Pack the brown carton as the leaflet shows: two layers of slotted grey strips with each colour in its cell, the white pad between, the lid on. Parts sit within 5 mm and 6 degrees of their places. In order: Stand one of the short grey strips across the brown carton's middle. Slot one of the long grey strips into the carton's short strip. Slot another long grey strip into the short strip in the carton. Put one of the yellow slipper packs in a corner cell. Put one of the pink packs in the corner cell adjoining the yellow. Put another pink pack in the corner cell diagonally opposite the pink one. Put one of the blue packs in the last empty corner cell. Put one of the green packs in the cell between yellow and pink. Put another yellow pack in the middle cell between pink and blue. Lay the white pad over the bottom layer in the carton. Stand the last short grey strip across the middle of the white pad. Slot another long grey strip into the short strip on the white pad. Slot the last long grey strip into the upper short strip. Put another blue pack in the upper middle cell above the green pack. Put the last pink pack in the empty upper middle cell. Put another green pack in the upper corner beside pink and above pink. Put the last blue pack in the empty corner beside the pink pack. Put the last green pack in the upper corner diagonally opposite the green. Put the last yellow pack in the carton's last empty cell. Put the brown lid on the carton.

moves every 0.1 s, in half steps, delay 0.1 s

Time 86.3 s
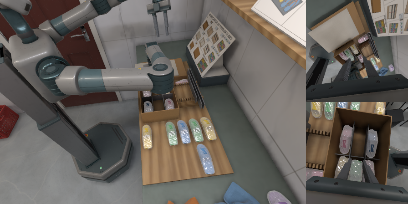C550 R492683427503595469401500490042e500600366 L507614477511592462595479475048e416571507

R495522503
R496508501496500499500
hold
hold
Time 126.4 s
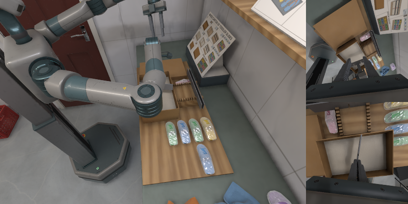C550 R493664422500600500484500401003e488600337 L500614475510592462594479474048e410571506

R497528503500486500500
R498528501501478498500
R498526499501474498500
R498524499501470498500
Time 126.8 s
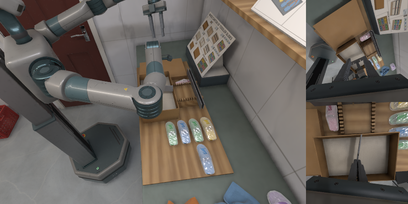C550 R493670422500600500495500400003e488603337 L500614475510592462594479474048e410571505

R496524501500472500500e501508504
R498526501500476500500e501508504
R498530501500484500500e501510504
R498528501500490500500
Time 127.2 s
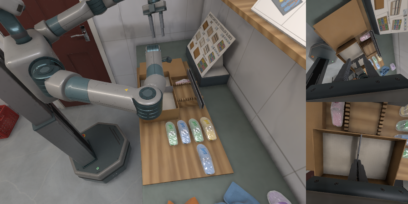C550 R493675422500600500510500401003e488604337 L500614475510592462594479474048e410570506

R496524499
R496514499
hold
hold
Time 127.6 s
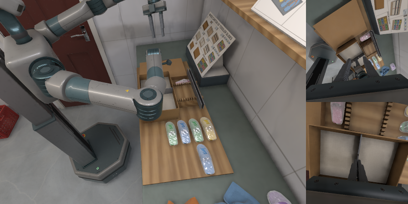C550 R493678422500600500512500401003e488606337 L500614475510592462594479474048e410571506

hold
R498498501500500500510
hold
hold
hold
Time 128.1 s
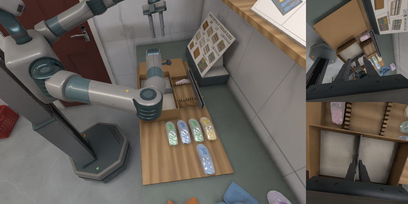C550 R493679422500600500512500401013e488606337 L500614475510592462594479474048e410571505

R496488499
R498472499
R498448501
R499428502500502500500
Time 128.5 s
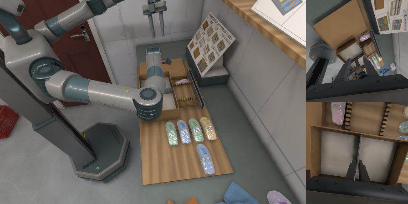C550 R493676422500600501512501401013e488605337 L500614475510592462594479474048e410571505

R518430509504518499500
R553450525511546499500
R585476539516570500500
R603492546519584497500e505500518
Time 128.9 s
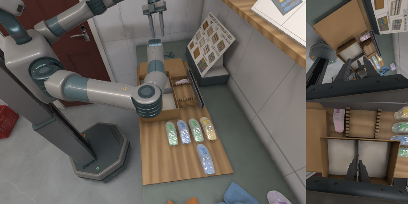C550 R501665425501600506490506401013e488601338 L500614475510592462594479474048e410571505

R609496548521586493500
R610496546520588489500
R610494546518588486500
R610496544517588484500
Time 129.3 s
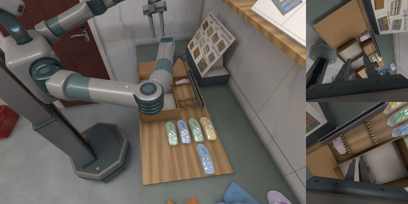C550 R520665433510598514442517421013e490602342 L500614475510592462594479474048e410571505

R613496543515588481500
R613498541513588481500
R610498538512586480500
R602500536508582479500
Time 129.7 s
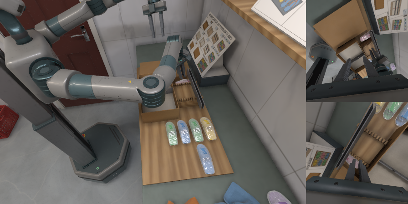C550 R541665440527596512412529462013e492603353 L500614475510592462594479474048e410571505

R580506528505564481500
R547516517502540486500
R519518505
R504512499
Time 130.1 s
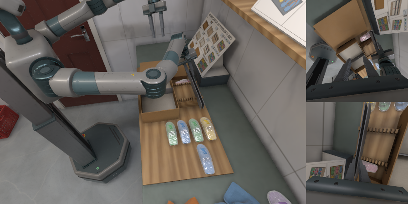C550 R551667444537593504408537490013e493604363 L500614475510592462594479474048e410571505

hold
hold
hold
hold
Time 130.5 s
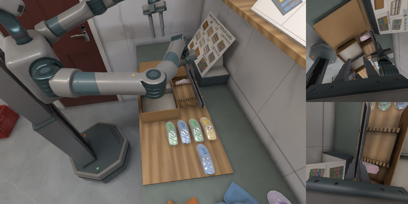C550 R552668444537593504408538490013e493605363 L500614475510592462594479474048e410571505

hold
R498506501
R496514501
R496522501
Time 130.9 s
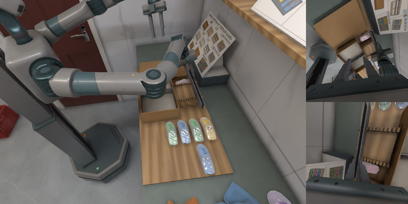C550 R552669444537593504408538490013e493605363 L500614475510592462594479474048e410571505

R496522501
R498520501
R498516501
R494510500
